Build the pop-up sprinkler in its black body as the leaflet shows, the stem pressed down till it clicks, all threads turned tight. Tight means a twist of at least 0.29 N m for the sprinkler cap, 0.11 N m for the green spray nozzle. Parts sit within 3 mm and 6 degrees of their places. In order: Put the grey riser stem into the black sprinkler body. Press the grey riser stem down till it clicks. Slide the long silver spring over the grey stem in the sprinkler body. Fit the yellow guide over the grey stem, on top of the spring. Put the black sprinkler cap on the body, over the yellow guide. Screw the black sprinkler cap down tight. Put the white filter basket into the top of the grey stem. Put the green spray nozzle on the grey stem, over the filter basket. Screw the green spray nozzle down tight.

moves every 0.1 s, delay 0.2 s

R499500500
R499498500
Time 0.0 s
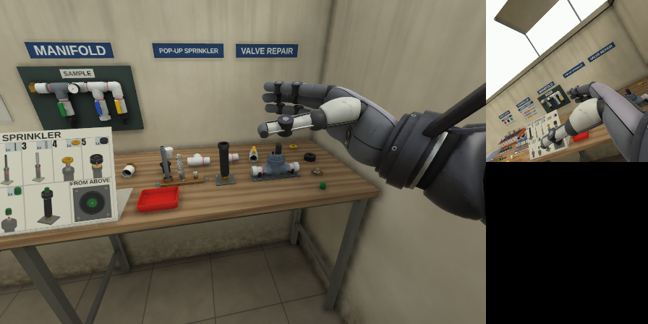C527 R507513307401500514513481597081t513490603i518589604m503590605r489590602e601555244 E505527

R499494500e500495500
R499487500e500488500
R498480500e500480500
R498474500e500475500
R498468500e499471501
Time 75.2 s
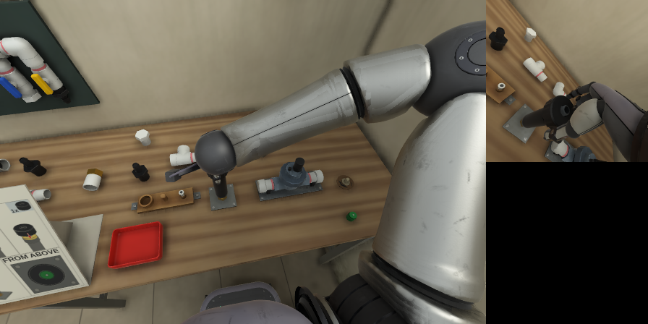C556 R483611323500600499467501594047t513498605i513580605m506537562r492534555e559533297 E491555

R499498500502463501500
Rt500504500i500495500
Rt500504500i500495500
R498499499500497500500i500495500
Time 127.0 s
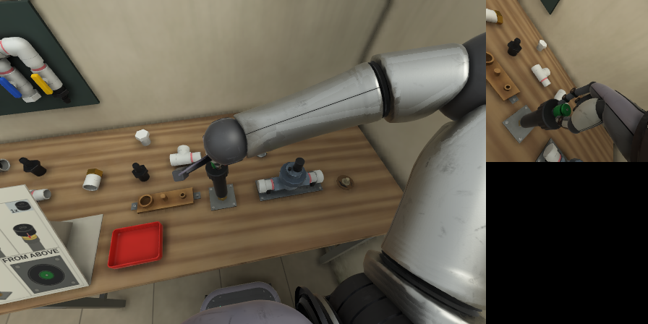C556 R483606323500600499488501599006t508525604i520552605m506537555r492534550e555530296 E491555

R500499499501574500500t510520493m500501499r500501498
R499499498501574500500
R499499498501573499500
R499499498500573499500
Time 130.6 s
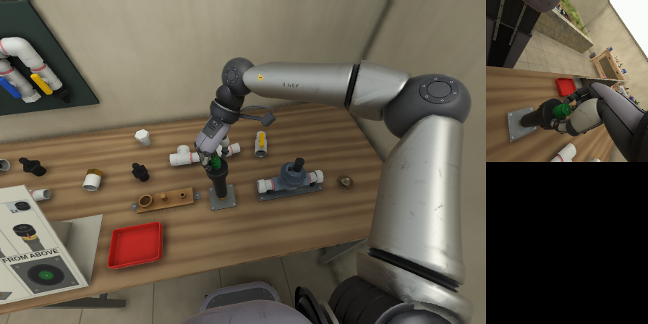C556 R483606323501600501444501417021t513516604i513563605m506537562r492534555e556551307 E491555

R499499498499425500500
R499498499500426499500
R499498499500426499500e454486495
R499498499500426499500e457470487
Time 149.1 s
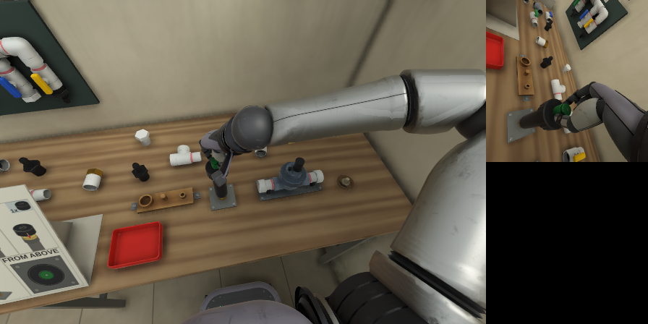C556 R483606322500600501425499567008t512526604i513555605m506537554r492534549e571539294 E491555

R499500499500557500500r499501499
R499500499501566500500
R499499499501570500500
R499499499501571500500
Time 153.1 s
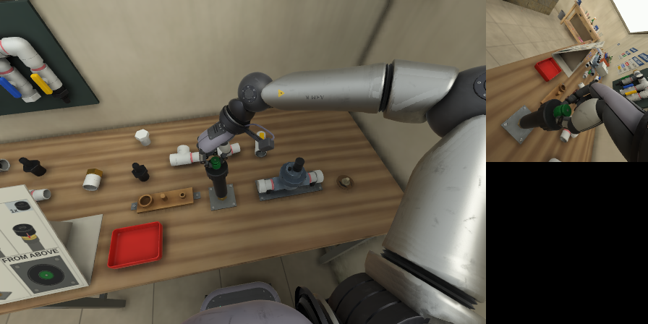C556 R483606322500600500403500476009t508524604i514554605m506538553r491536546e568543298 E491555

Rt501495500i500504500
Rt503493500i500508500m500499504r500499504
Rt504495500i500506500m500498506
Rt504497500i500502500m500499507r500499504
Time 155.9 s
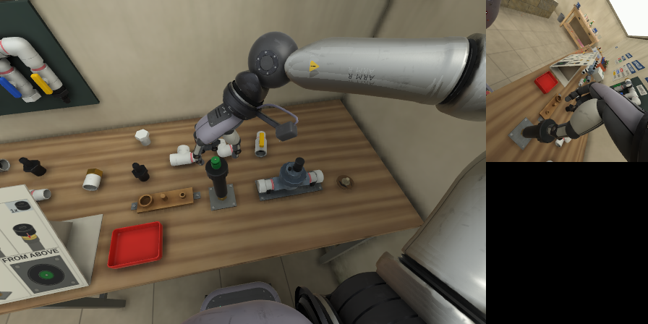C556 R487585310500600500403500476037t513506604i513573606m506537562r492534555e576535288 E491555

hold
hold
hold
hold
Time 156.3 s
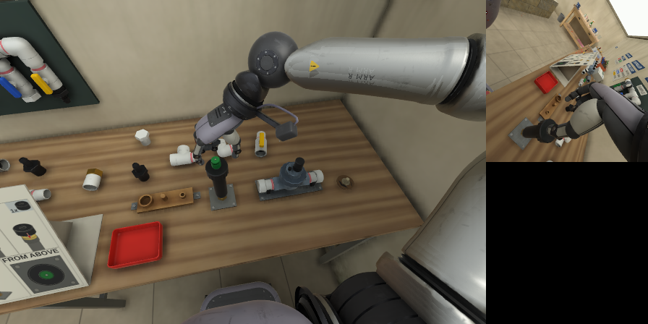C556 R487585311500600500403500476037t513506604i513573606m506537562r492534555e576535288 E491555

done
